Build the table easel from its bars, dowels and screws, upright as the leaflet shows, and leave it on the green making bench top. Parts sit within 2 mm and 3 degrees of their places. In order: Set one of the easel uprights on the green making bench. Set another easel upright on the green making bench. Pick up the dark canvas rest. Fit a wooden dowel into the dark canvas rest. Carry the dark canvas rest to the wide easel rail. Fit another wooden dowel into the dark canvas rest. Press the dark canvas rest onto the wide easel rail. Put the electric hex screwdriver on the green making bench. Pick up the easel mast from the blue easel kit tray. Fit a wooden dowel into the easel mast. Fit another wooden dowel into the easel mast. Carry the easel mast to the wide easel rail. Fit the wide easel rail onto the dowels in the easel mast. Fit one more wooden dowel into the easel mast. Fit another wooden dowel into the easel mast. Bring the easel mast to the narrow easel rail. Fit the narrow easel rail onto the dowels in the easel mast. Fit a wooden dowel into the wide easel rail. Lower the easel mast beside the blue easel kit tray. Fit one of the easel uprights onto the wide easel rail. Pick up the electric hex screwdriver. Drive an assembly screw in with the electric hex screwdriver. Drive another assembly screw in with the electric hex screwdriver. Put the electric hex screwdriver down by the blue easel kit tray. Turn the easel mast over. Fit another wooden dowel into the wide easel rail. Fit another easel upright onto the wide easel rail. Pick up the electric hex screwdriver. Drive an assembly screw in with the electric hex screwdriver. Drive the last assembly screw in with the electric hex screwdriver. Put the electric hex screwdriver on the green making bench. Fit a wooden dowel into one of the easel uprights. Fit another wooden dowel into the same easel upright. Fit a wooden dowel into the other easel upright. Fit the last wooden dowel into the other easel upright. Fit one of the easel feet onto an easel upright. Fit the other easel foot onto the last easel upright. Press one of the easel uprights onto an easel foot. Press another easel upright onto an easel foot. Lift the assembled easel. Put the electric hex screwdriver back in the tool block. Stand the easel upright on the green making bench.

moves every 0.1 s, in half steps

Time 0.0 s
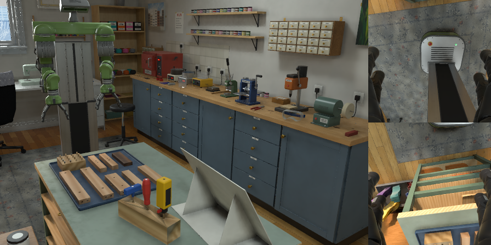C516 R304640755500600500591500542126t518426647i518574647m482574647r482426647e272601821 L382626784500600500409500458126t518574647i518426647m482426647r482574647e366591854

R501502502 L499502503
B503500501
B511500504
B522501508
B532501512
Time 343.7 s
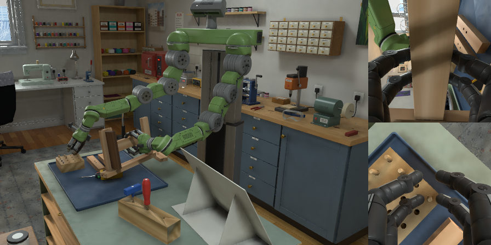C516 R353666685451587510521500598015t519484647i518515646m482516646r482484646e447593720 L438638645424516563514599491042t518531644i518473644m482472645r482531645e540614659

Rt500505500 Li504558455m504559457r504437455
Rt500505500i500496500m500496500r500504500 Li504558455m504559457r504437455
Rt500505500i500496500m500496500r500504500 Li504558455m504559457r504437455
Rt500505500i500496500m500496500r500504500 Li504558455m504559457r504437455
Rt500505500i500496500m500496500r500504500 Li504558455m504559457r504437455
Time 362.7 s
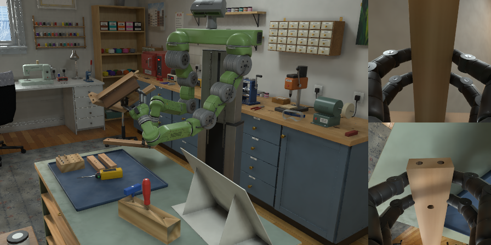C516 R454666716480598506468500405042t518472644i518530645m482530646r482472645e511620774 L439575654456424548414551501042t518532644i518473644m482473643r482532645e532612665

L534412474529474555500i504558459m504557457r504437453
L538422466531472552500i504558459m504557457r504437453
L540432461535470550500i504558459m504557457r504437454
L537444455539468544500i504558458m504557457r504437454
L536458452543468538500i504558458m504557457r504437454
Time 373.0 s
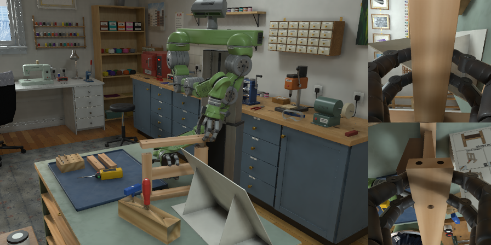C516 R529618609477597491535499406042t518472645i518530645m482530646r482472646e519574686 L494654597528499404499600499042t518532644i518473644m482473644r482531644e542623682

R500506504 Li504558458m504558457r504437456
R500506504 Li504558458m504558457r504437456
R499508503 Li504558458m504558457r504437456
R499510503 Li504558458m504558457r504437456
R499514503 Li504558458m504558457r504437456
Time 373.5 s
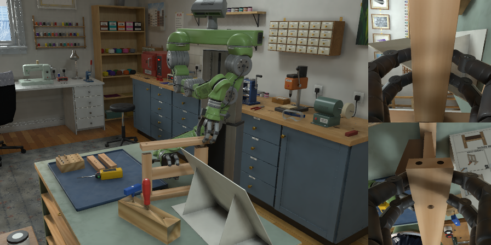C516 R529620609477597490535499406042t518472645i518530645m482530646r482472645e518576687 L494654597528499404499600499042t518532644i518473644m482473644r482531644e542622682

R499518503 Li504558458m504558457r504437456
R499524503 Li504558458m504558457r504437456
R499528503 Li504558458m504558457r504437456
R499532503 Li504558458m504558457r504437456
R499534503 L503504503i504558458m504558457r504437456
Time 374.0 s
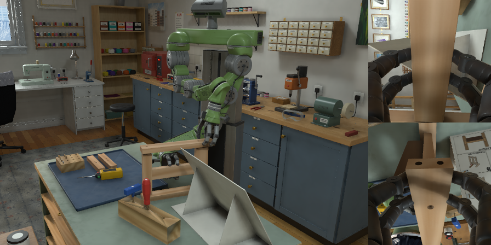C516 R529624609477597490535499406042t518471644i518530645m482530645r482471645e518578686 L494654597528499404499600499042t518532644i518473644m482473644r482531644e542622681

R497538503 Li504558458m504558457r504437456
R497542503t500548472i500439455m500438453 Li504558458m504558457r504437456
R497544503 Li504558458m504558457r504437456
R497542503 Li504558458m504558457r504437456
R498540505501498502500 Li504558458m504558457r504437456
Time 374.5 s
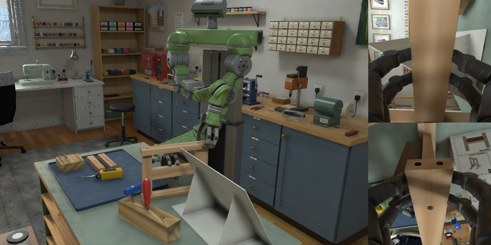C516 R529626609477597489535498406042t518471643i518529644m482529645r482471644e518579686 L494654597528499404499600499042t518532644i518473644m482473644r482531644e541622681

R498540505 Li504558458m504558457r504437456
Li504558458m504558457r504437456
Li504558458m504558457r504437456
Li504558458m504558457r504437456
Li504558458m504558457r504437456
R498530505e495510504 Li504558458m504558457r504437456
R498520505e495504502 Li504558458m504558457r504437456
R497508503e497500503 Li504558458m504558457r504437456
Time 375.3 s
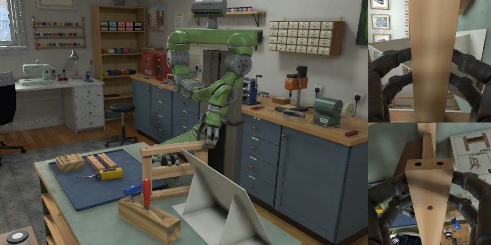C516 R529626609476597489535498406042t518471643i518529644m482529645r482471644e518579687 L494654597528499404499600499042t518532644i518473644m482473644r482531644e541621681

R498500505502500499500t500542479i500444465m500444464r500556465 Li504558458m504558457r504437456e503504501
R498498505t500519494i500472491m500472491r500528491 Li504558458m504558457r504437456
Rt500499500i500499500m500500501r500500501 Li504558458m504558457r504437456
R500498504t500499500i500501500m500501500 Li504558458m504558457r504437456
Rt500498500r500499500 Li504558458m504558457r504437456
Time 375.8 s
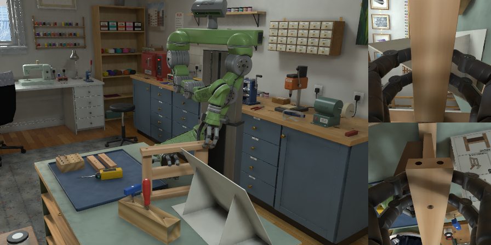C516 R529626609477597490535499406047t518469644i518532645m482532646r482469645e518579687 L494654597528499404499600499042t518532644i518473644m482473644r482531644e541622681

R499500503t500498500i500500499m500500499r500499500 Li504558458m504558457r504437456
Rt500496500i500503500m500503500r500496500 Li504558458m504558457r504437456
Rt500493501i500506500m500507500r500492500 Li504558458m504558457r504437456
Rt500495502i500507502m500507501r500493501 Lt500451474i504558458m504558457r504437456
Rt500497502i500504501m500504501 Li504558458m504558457r504437456
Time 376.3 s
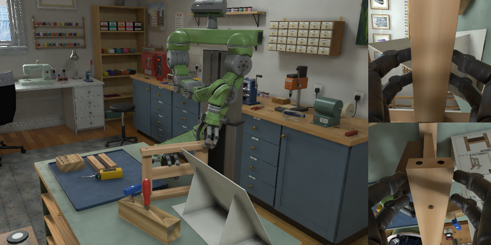C516 R529626609477597490535499406061t518462645i518539646m482539646r482462646e518579687 L494654597528499404499600499042t517531644i518473644m482473644r482531644e541622681

Rt500499502 Li504558458m504558457r504437456
Rt500499501 Li504558458m504558457r504437456
Li504558458m504558457r504437456
Li504558458m504558457r504437456
Li504558458m504558457r504437456
Li504558458m504558457r504437456
R499492503 Li504558458m504558457r504437456
R499484503t500501500i500499500m500499500r500501500 Li504558457m504558456r504437456
R497470503t500504500i500494500m500494500r500506500 Li504558457m504558456r504437456
R493456503t500501500i500499500m500499500r500501500 Li504558457m504558456r504437456
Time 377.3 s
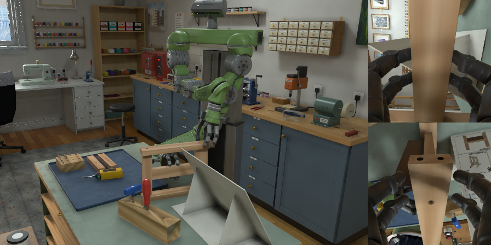C516 R528623609477597490535499406060t518462647i518538646m482538647r482462646e518577687 L494654597528499404499600499042t517532644i518473644m482473644r482531644e541622681

R473450508 Li504558458m504558457r504437457
R449452514 Li504558458m504558457r504437457
R421462519502500499500e459484516 Li504558457m504558456r504437456e499502498
R401468524 Li504558457m504558456r504437456
R391476526502502499500 Li504558457m504558456r504437456
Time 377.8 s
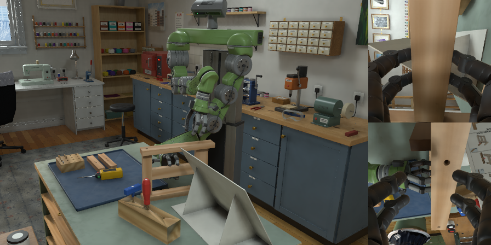C516 R513612612478597490536499407060t518462647i518538646m482538647r482462646e510573691 L494654597528499404499600499042t517531644i518473644m482473644r482531644e542622681

R389482527502502499500 Li504558458m504558457r504437457
R389490525504502498500 Li504558458m504558457r504437457
R389496525 Li504558457m504558456r504437456
R389508527502502499500 Li504558457m504558456r504437456
R391518526 Li504558457m504558456r504437456
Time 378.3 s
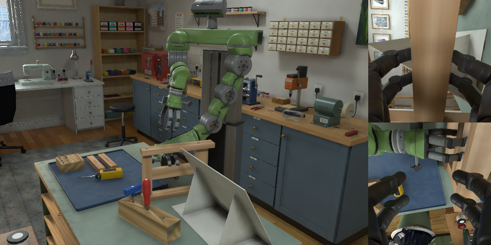C516 R484610619479597491534499406060t518462647i518538646m482538647r482462646e496576697 L494654597528499404499600499042t517532644i518473644m482473644r482531644e542622681

R393528525502500499500e453518516 Li504558458m504558457r504437457
R397534523502500499500e454516516 Li504558458m504558457r504437457
R401544524502502499500 Li504558457m504558456r504437456
R406554524 Li504558457m504558456r504437456
R409560522 Li504558457m504558456r504437456
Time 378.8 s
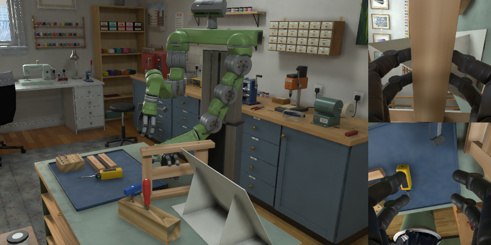C516 R456620625481598493534500406060t518462647i518538646m482538647r482462646e484582701 L494654597528499404499600499042t517532644i518473644m482473644r482531644e542622681

R411564521500500500500 Li504558458m504558457r504437457
R415568520 Li504558458m504558457r504437457
R418570518500500500500 Li504558457m504558456r504437456
R421574519502502499500 Li504558457m504558456r504437456
R421576519 Li504558457m504558456r504437456
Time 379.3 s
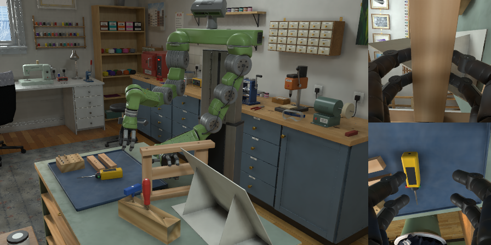C516 R433639629482598494533501406060t518462647i518538646m482538647r482462646e474591703 L494654597528499404499600499042t517532644i518473644m482473644r482531644e542622681

R423578518 Li504558457m504558456r504437456
R425580518498500501500 Li504558458m504558457r504437457
R430578515e463510496 Li504558458m504558457r504437457
R435572516499500498500 Li504558457m504558456r504437456
R451554513 Li504558457m504558456r504437456
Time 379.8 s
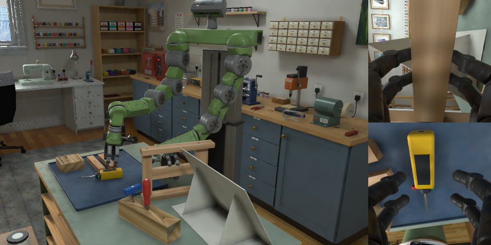C516 R413660634484599495533501406060t518462647i518538646m482538647r482462646e464595702 L494654597528499404499600499042t517532644i518473644m482473644r482531644e542622682

R468534507 Li504558457m504558456r504437456
R486516504 Li504558458m504558457r504437457
Li504558458m504558457r504437457
Li504558457m504558456r504437456
Li504558457m504558456r504437456
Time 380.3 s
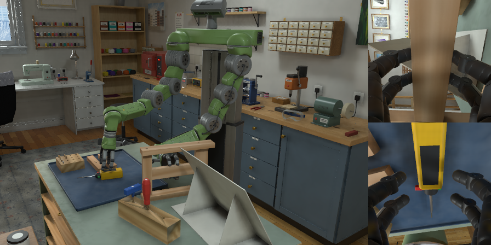C516 R409665635484599495533500406060t518462647i518538646m482538647r482462646e462595702 L494654597528499404499600499042t517532644i518473644m482473644r482531644e542622682

Li504558457m504558456r504437456
Li504558458m504558457r504437457
Li504558458m504558457r504437457
R504498498 Li504558457m504558456r504437456
Li504558457m504558456r504437456
Li504558457m504558456r504437456
Li504558458m503558457r504437457
Li504558458m503558457r504437457
Li504558457m503558456r504437456
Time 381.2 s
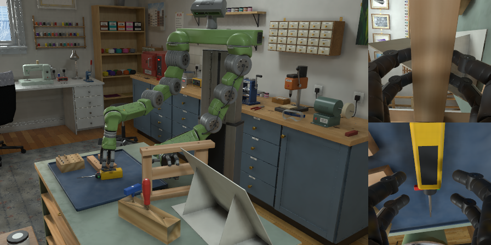C516 R409665634484598495533500406060t518462647i518538646m482538647r482462646e462595702 L494654597528499404499600499042t517531644i518473644m482473644r482531644e542622681

R503504503 Li504558457m503558456r504437456
R503512503 Li504558457m503558456r503437456
R503522503 Li503558458m503558457r503437457
R503530503 Li503558458m503558457r503437457
R503534503 Lt501451474i503558457m503558456r503437456
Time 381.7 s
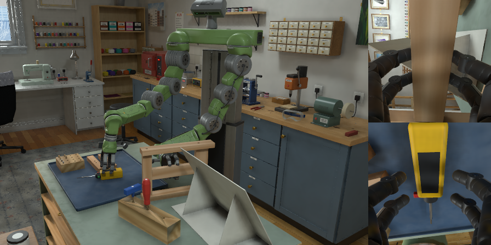C516 R409671635484599495533501406060t518462647i518538646m482538647r482462646e462596702 L494654597528499404499600499042t517531644i518473644m482473644r482531644e542622681

R503534501 Li503558457m503558456r503437456
R503530501 Li503558457m503558456r503437456
R503526501 Li503558457m503558456r503437456
R501516502 Li503558457m503558457r503437457
R501508502 Li503558457m503558457r503437457
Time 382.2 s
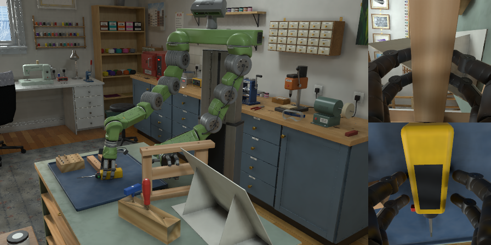C516 R409678635484599495533500406060t518462647i518538646m482538647r482462646e461597701 L494654597528499404499600499042t517531644i518473644m482473644r482531644e542622682

Li503558457m503558457r503437457
R503500501 Li503558457m503558456r503437456
Rt500502500i500499500m500498500r500502500 Li503558457m503558457r503437457
Rt500505500i500495500m500495500r500505500 Li503558457m503558457r503437457
Li503558457m503558457r503437457
Rt500505500i500495500m500495500r500505500 Li503558457m503558457r503437457
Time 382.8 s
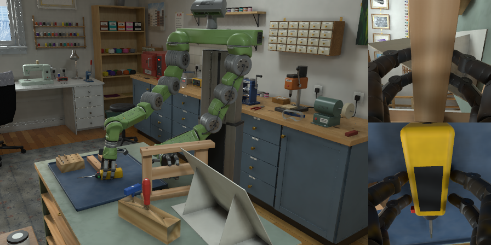C516 R409678635484598495533500406051t518467647i518534646m482534647r482466646e461598701 L494654597528499404499600499042t517531644i518473644m482473644r482531644e542622682

Rt500505500i500495500m500495500r500505500 Li503558457m503558457r503437457
Rt500505500i500495500m500495500r500505500 Li503558457m503558457r503437457
Rt500505500i500495500m500495500r500505500 Li503558457m503558457r503437457
Rt500505500i500495500m500495500r500505500 Li503558457m503558457r503437457
Rt500502500i500496500m500495500r500505500 Li503558457m503558457r503437457
Rt500505499i500494499m500493499r500506499 Li503558457m503558457r503437457
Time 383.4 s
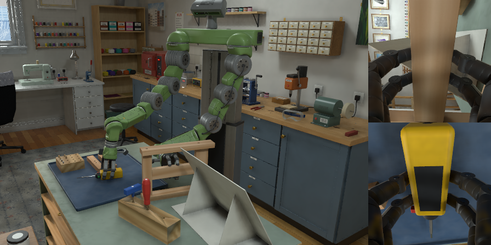C516 R409678635484598495533500406039t518473647i518528647m482528647r482473647e461598701 L494654597528499404499600499042t517531644i518473644m482473644r482531644e542622681

Rt500526490i500465486m500465485r500534486 Li503558457m503558457r503437457
Rt500542476i500445464m500445463r500554464 Li503558457m503558457r503437457
Rt500548467i500439450m500439448r500560450 Li503558457m503558457r503437457
Rm500439449r500559451 Li503558457m503558457r503437457
Rt500546469r500558452 Li503558457m503558457r503437457
Rr500558454 Li503558457m503558457r503437457
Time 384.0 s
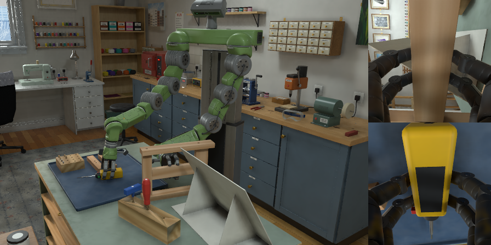C516 R409678635484599495533500406034t518476645i518526646m482526646r482476645e461598701 L494654597528499404499600499042t517531644i518473644m482473644r482531644e542622682

Li503558457m503558456r503437457
Li503558457m503558456r503437457
Li503558457m503558457r503437457
Li503558457m503558457r503437457
R503494501 Li503558457m503558457r503437457
Li503558457m503558456r503437457
Li503558457m503558456r503437457
Li503558457m503558457r503437457
Li503558457m503558457r503437457
R501492502 Li503558457m503558457r503437457
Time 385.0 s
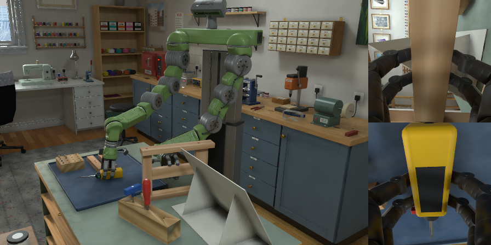C516 R409678635484598495533500406034t518476645i518526646m482526646r482476645e462598701 L494654597528499404499600499042t517531644i518473644m482473644r482531644e542622682

R501484502 Li503558457m503558457r503437457
R503472501 Li503558457m503558457r503437457
R503454501 Li503558457m503558457r503437457
R501438502500498500500 Li503558457m503558457r503437457
R499430503501496502500t501545471i500440450 Li503558457m503558457r503437457
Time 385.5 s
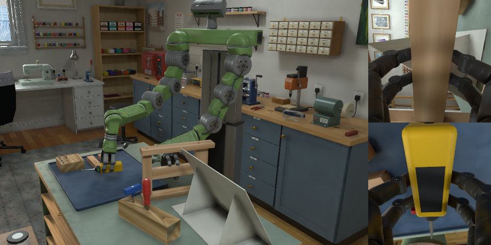C516 R409668635483598494534500406034t518476645i518526646m482526646r482476645e462597702 L494654597528499404499600499042t517531644i518473644m482473644r482531644e542622682

R493430503503486507500 Li503558457m503558457r503437457
R479430507506468515500 Li503558457m503558457r503437457
R466432513510450524500 Li503558457m503558457r503437457
R456434515516436532500e509488516 Li503558457m503558456r503437457e497500499
R453438516523428538500e512490517 Li503558457m503558456r503437457
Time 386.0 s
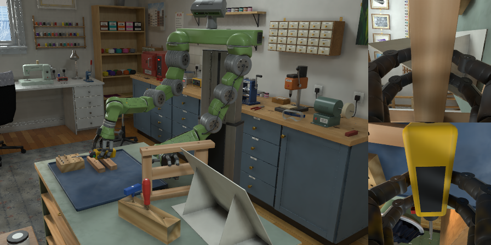C516 R400650637466594492567518428034t519476645i518526646m482526646r482476645e465595706 L494654597528499404499600499042t517531644i518473644m482473644r482531644e542622682

R449440518526428539500e510494518 Li503558457m503558457r503437457
R449444518530430539500e508496518 Li503558457m503558457r503437457e497498499
R449448518536432541500 Li503558457m503558457r503437457
R451454517540434541500 Li503558457m503558456r503437457
R448456516543436542500 Li503558457m503558456r503437457
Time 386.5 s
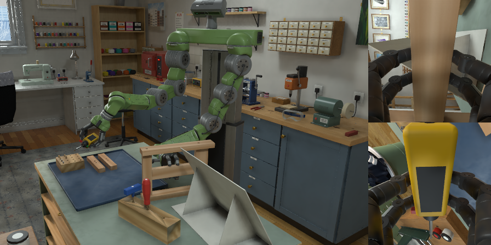C516 R385637642440579489580560491034t519476645i518527646m482526646r482476645e467594711 L494654597528499404499600499042t517531644i518473644m482473644r482531644e542622681

R449464518547440543500 Li503558457m503558456r503437457
R450470520552444543500 Li503558457m503558456r503437457
R449476518553448542500 Li503558457m503558456r503437457
R449480518556450543500 Li503558457m503558456r503437457
R449486518559454544500 Li503558457m503558456r503437457
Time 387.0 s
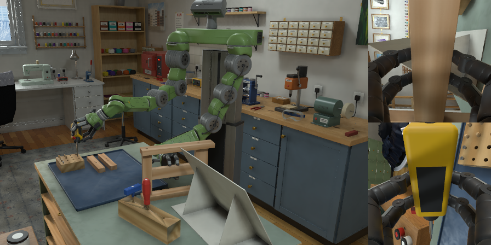C516 R370630646419557487540571558034t519476645i518527646m482526646r482476645e468597716 L494654597528499404499600499042t517531644i518473644m482473644r482531644e542622681

R449492518563460544500 Li503558457m503558456r503437457
R449496518566464545500 Li503558457m503558456r503437457
R449500518568466545500 Li503558457m503558457r503437458
R449504518567472543500 Li503558457m503558457r503437458
R452506515564476542500 Li503558457m503558457r503437458
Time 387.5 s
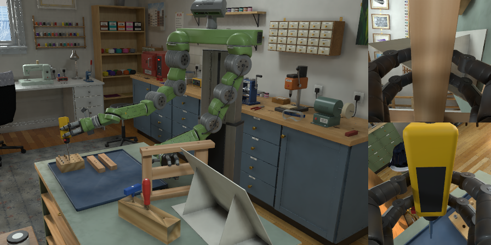C516 R355629651405530486495528596034t519476645i518527646m482526646r482476645e465600717 L494654597528499404499600499042t517531644i518473644m482473644r482531644e542622681

R458506514557482536500 Li503558457m503558456r503437457
R472504510542488525500 Li503558457m503558456r503437457
R485502506524494516500 Li503558457m503558457r503437458
R497500503510498509500 Li503558457m503558457r503437458
Li503558457m503558457r503437458
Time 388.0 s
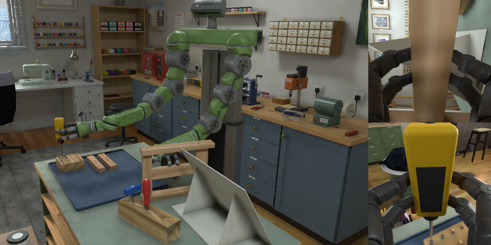C516 R349630652403517485485499599034t519476645i518526646m482526646r482476645e462603717 L494654597528499404499600499042t517531644i518473644m482473644r482531644e542622681

R503494501 Li503558457m503558457r503437458
Li503558457m503558457r503437458
R503498501t499545472i500440449m500439449 Li503558457m503558457r503437458
R503502501 Li503558457m503558457r503437458
R503504501499500498500 Li503558457m503558457r503437458
R504508500 Li503558457m503558457r503437458
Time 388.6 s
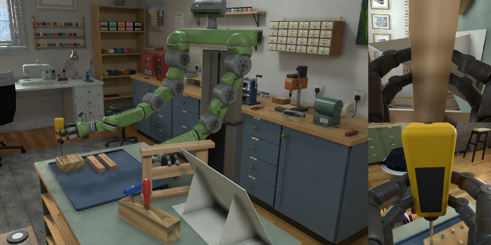C516 R349631652403517485485500599034t518476645i518526645m482526646r482476645e462603716 L494654597528499404499600499042t517531644i518473644m482473644r482531644e542622681

R504510500502498499500 Li503558457m503558457r503437458
R504510500502498499500 Li503558457m503558457r503437458
R503508501 Li503558457m503558457r503437458
R503506501 Li503558457m503558457r503437458
R503506501 Li503558457m503558457r503437458
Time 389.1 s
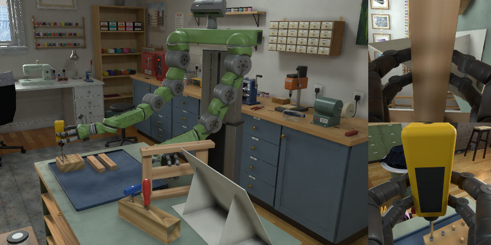C516 R349634652403518484484499599034t518476645i518526645m482526646r482476645e462603716 L494654597528499404499600499042t517531644i518473644m482473644r482531644e542622681

R503504501 Li503558457m503558457r503437458
Li503558457m503558457r503437458
R503506503 Li503558457m503558457r503437458
Li503558457m503558457r503437458
Li503558457m503558457r503437458
